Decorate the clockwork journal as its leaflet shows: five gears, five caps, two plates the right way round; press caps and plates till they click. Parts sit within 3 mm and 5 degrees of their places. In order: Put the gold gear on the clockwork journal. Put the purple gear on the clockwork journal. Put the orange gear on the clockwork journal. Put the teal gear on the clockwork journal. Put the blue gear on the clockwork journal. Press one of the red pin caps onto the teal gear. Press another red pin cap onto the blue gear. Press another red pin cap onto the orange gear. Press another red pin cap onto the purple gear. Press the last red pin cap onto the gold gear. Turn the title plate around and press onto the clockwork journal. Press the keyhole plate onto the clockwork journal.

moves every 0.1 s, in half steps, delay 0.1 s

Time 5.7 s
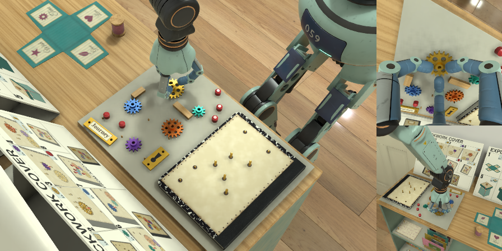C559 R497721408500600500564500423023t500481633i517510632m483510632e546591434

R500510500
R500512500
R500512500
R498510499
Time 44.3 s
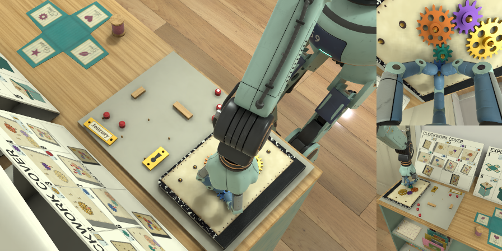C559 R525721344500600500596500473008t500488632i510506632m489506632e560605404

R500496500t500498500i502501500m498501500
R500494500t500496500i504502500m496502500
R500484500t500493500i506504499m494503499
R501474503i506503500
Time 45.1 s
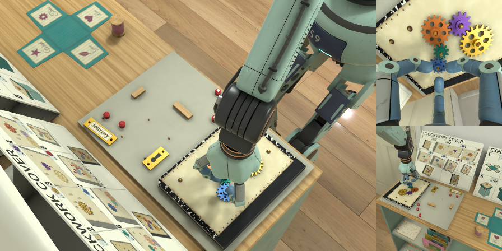C559 R524713349500600500597500475024t500480632i517510632m483510632e561597410

R497496601500488500500
R498498606502486501500
R496500609502484501500
R496500609503484499500
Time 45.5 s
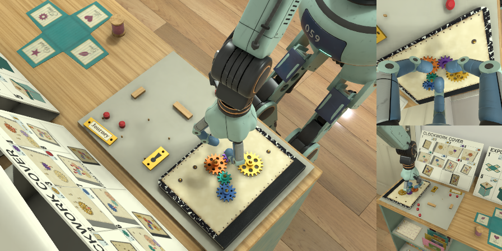C559 R524712371500600500599500484024t500480632i518510633m483510632e562587422

R497500608503484499500
R497500608502484501500
R497504597500488500500
R498510580500492500500
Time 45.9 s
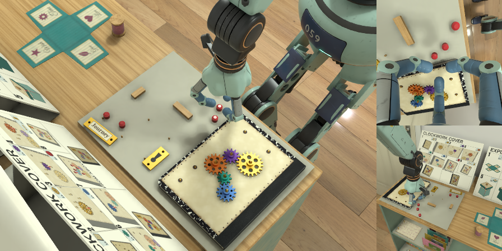C559 R523712395500600499600500496024t500480632i518510633m483510632e562580433

R499520558502494501500
R499524537503496499500
R499518517
hold
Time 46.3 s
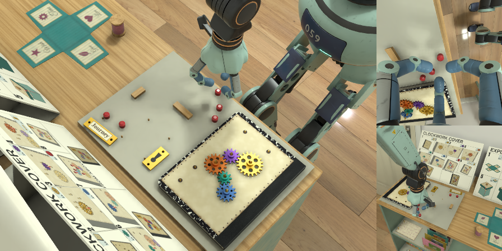C559 R523716406501600500600499500024t500480632i518510633m483510632e560580435

R500500500
hold
R500502500
R500514500
R500528500
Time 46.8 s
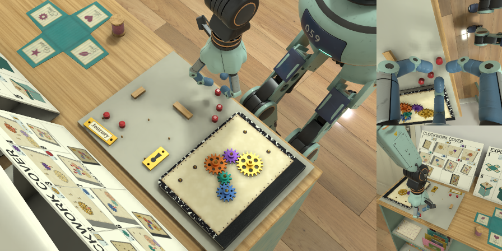C559 R523717406500600500600500500024t500480632i518510633m483510632e559581434

R500534500
R500532500
R500524500
R500514500
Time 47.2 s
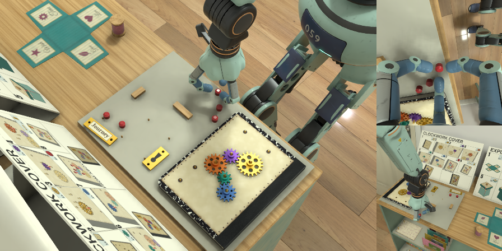C559 R523724406501600500600499500024t500480632i518510633m483510632e556585431

hold
R500502500
hold
hold
Rt500505500i496497500m504498500
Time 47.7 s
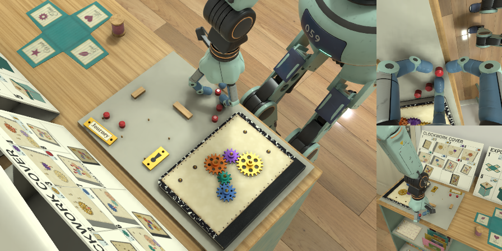C559 R523725406500600500600500500024t500480632i518510633m483510632e555585431

R500498500
R500498500499498502500i496497500
Rt500504500i500500499m504498500
R499500497500500500500m504498501
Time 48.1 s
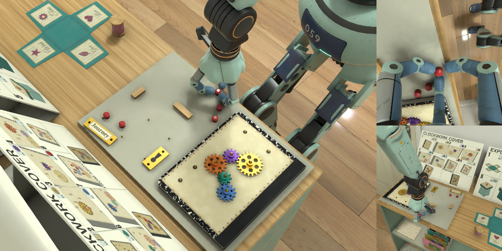C559 R523725406500600500600500500017t500485632i516509634m486508632e556585431

Rt500503501
R500500500t500504501m504497500
Rt500504500m505497499
R502496501t500505500m505497499
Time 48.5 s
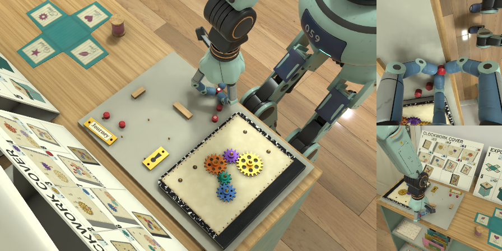C559 R523725406500600500600500500011t500489633i516510633m491505633e555585431

R500492500t500501499i498499499m502499499
R500484500t500503497i493496496m505497496
R500472500t500505495i488493493m508496493
R501462494t500507495i488493492m509495492
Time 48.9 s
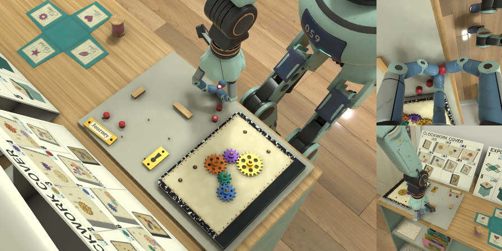C559 R523721406500600500600500500008t500490632i516509632m492504632e558583433

R501456483t500505496i491495494m508497494
R501460457t500504497i493495495m506498495
R502470431
R502482411
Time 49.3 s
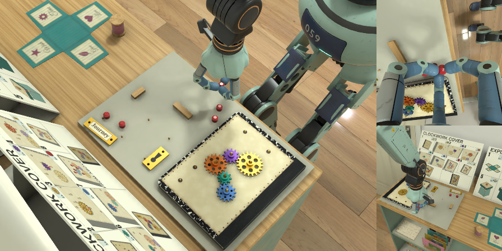C559 R523713397500600500600500500008t500490632i516509632m492504632e562580432

R501494402
R502500400
R503500399t500505497i491495495m508498495
R505500399t500504497i492496496m506498496
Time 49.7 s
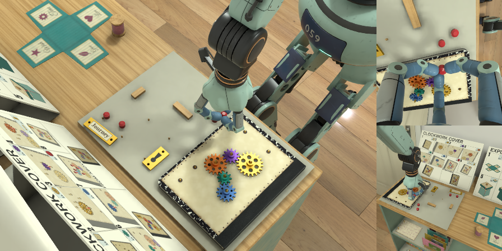C559 R523712376500600501600500500008t500490632i516509632m492504632e562586422

R504502401
R502502416i492495495m507498495
R501504428
R502510446m507499496
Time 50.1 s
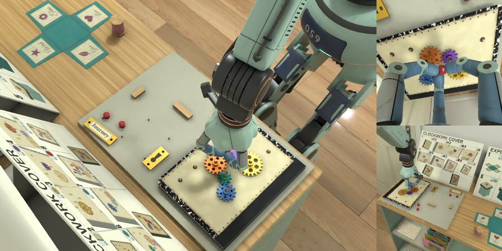C559 R524712357500600501600500500008t500490632i516509632m492504632e561594413

R501514463
R499510482
R500504496
hold
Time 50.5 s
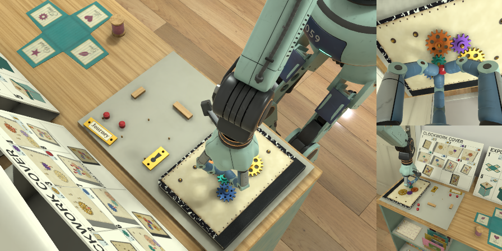C559 R524714352500600500600500500008t500490632i516509632m492504632e561598409

hold
R498502499
R498504495
R497506492
R497508492
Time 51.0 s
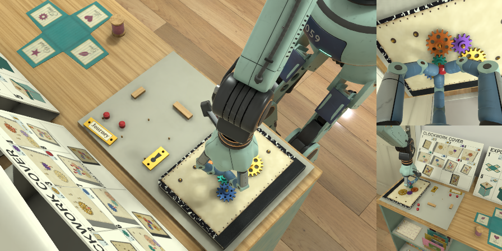C559 R524715351500600500600500500008t500490632i516509632m492504632e560599409

R499510497
R500510500
R499510502
R500512500
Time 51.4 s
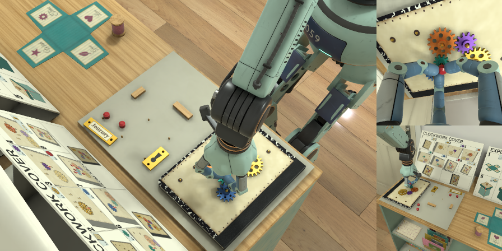C559 R524717350500600500600500500008t500490632i516509632m492504632e560600408

R500512500
R502512501
R502512501
Rt500505497i490494494m508498495
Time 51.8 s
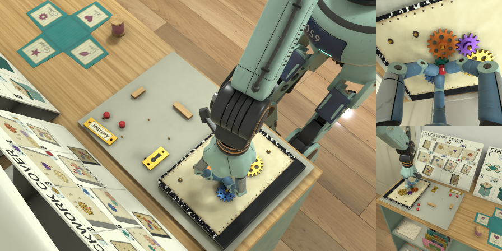C559 R524719350500600500600500500008t500490632i516509631m493504632e559601407

Rt500506497
Ri489494493m509497494
hold
Ri490495494m508498495
R502504501t500503499i495497498m504499498
R502498501t500499500i500500501m499500500
R502488501t500497500i502501500m498501500
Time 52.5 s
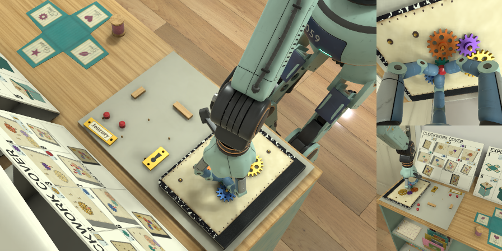C559 R524719350500600500600500500009t500490632i516508632m492504632e559601407

R500476500t500495500i504502500m496503500
R488468508t500491500i506504499m491506500
R472472518t500493501i503502501
R450480530i499500501
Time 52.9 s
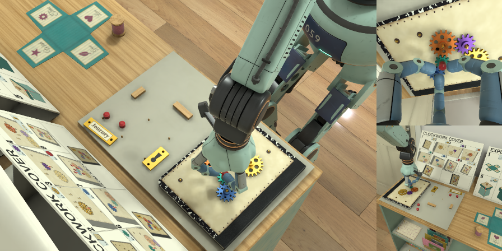C559 R521713352500600500600500500024t500481632i521511632m485509632e559598410

R429490543i496498501
R416496553i496499500m499500501
R409500559
R407500558i499500500
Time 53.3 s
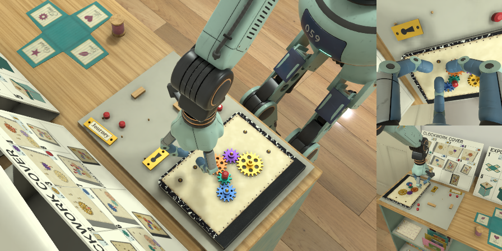C559 R504712363501600500600499500024t500480633i517510632m482510633e552599415

R407500558
R409500559
R409500559
R415504555
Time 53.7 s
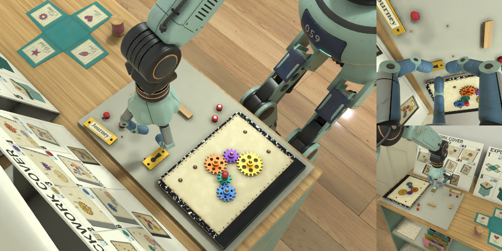C559 R484712375501600500600499500024t500480633i517510633m482510633e543604421

R425508548
R445518535
R464526522
R481520509
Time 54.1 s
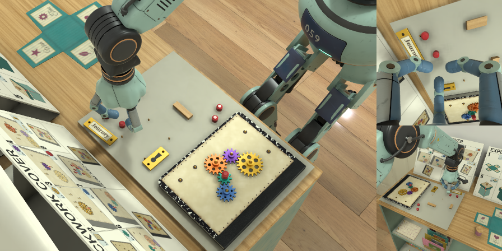C559 R471715383501600500600499500024t500480633i517510633m482510633e536611424

hold
R499500502
R502500501
hold
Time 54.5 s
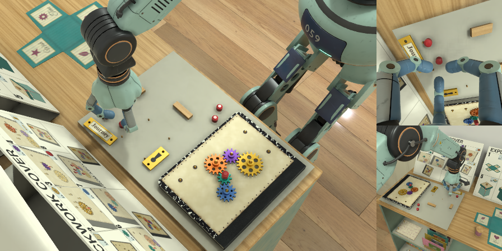C559 R470716384500600500600500500024t500480633i517510633m482510633e535612424

R500512500
R498526499
R498534499
R500534500
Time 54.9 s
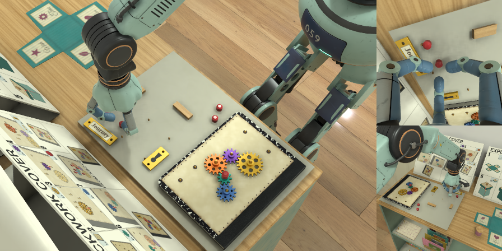C559 R470721383500600500600500500024t500480633i517510633m482510633e534615423

R500528500
R500518500
R500508500
hold
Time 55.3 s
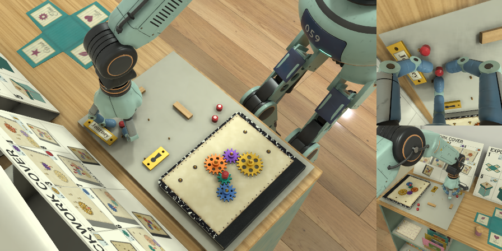C559 R470725383500600500600500500024t500480633i517510633m482510633e533617423

hold
Rt500505500i496497500m505498500
R500498500
Rt500505500i496497500
Rt500504500i496498500m505497500
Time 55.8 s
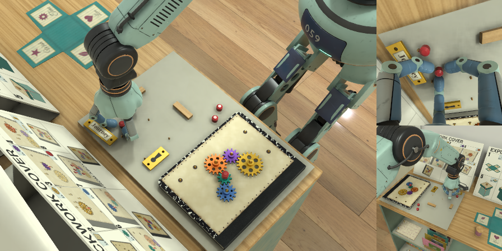C559 R470725383500600500600500500016t500484633i514508633m486508633e533617423

Rt500504500i496498500m504497500
Rt500504500i495498500m505497500
Rt500501499i497499498m503499498
R500500500t500503496i494496494m506496494
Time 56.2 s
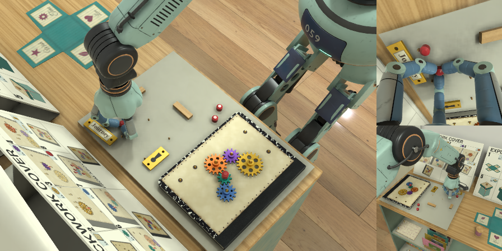C559 R470725383500600500600500500010t500487634i512507634m489507634e533617423

R500498500t500506494i490494491m510494491
R500492500t500507494
R500482500t500507496
R501472498502502501500
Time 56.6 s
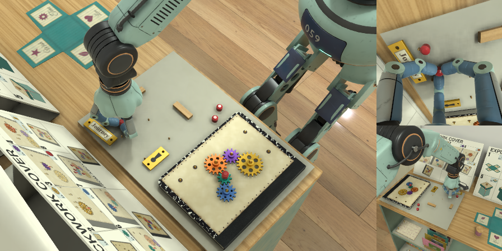C559 R470723383500600500600500500009t500487631i511506632m489506632e533616423

R506460496
R516454489500504500500
R536458472500508500500
R559470456500510500500
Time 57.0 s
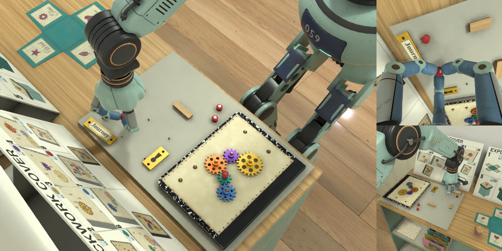C559 R474714381500600500600500497009t500488632i511506632m489506632e538609423

R574484445500512500500
R580494441500516500500
R583498440498516499500
R584500438499516497500
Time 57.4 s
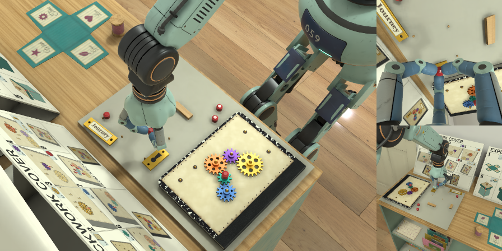C559 R491712368499600500599501486009t500488632i511506632m489506632e546603418

R584500436501518498500
R584502438500518500500
R582502442498516499500
R580500441498514499500
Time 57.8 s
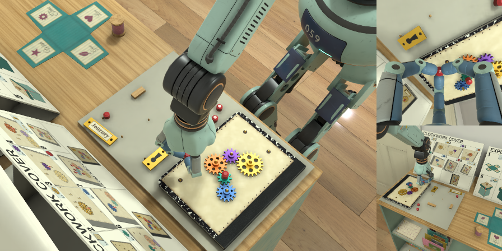C559 R509712355499600500596501473009t500488632i511506632m489506632e555601412

R571502448499512497500
R561506455501508498500
R545510467500506500500
R529514478
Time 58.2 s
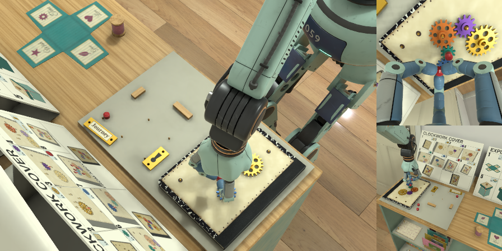C559 R523713345499600501594501466009t500488632i511506632m489506632e560601406

R516510489
hold
hold
hold
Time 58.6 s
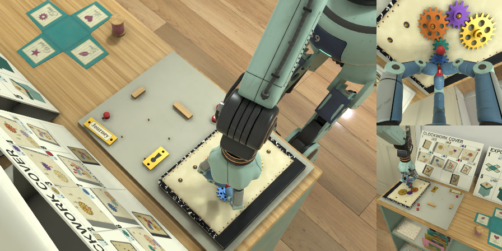C559 R525714344499600500594501466009t500488632i511506632m489506632e561602405

R498502499
R497506501
R497510501
R498512499
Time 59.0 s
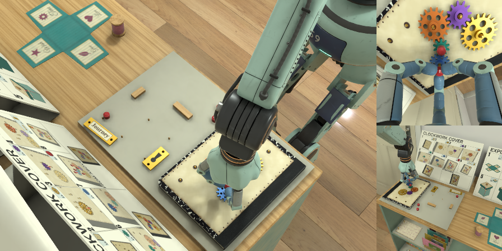C559 R524716344500600500594500466009t500488632i511506632m489506632e561603405

R500510500
R500510500
R500510500
R500510500
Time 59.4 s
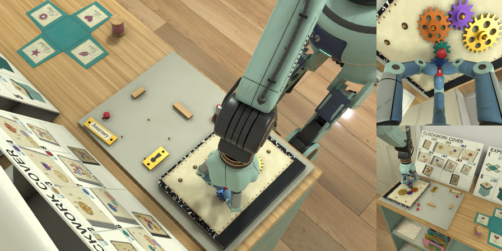C559 R524718344500600500594500466009t500488631i511506632m489506632e560604404

R500512500
R499514502
R499512502
hold
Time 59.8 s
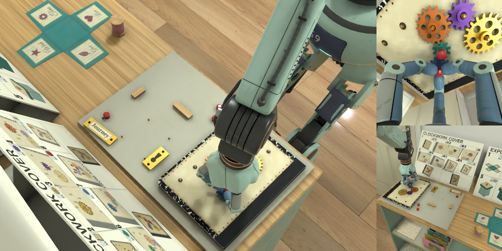C559 R524719344499600500594501466009t500488631i511506631m489506631e560604404

hold
R499504502t500504498i493496496m508496495
R499496502t500501500i497498499m503499499
R500484500t500499500i501500500m499500500
R497474501t500497500i503501500m497501500
